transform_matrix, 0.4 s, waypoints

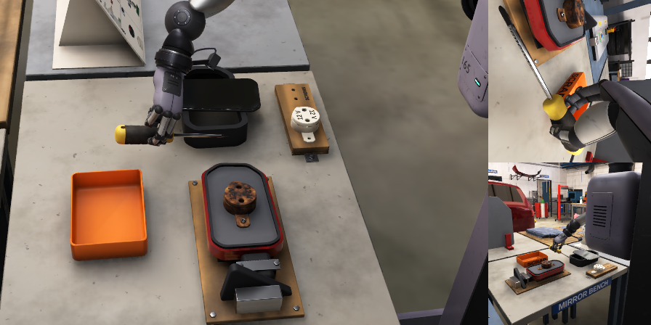R 581 -194 78, 44 0 -90, -1 100 0, 23, tips 13 21 104, 20 56 105, 6 57 105, -8 36 47. Base. Camera 665 871 969, -17 -73 -67, -98 18 6
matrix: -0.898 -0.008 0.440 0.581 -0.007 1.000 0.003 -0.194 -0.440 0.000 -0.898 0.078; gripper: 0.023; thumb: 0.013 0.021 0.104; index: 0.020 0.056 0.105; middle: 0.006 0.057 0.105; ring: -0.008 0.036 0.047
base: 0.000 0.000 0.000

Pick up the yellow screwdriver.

matrix: -0.899 -0.009 0.437 0.580 -0.008 1.000 0.004 -0.194 -0.437 0.000 -0.899 0.088; gripper: 0.008; thumb: 0.016 0.047 0.094; index: 0.018 0.043 0.101; middle: 0.005 0.042 0.099
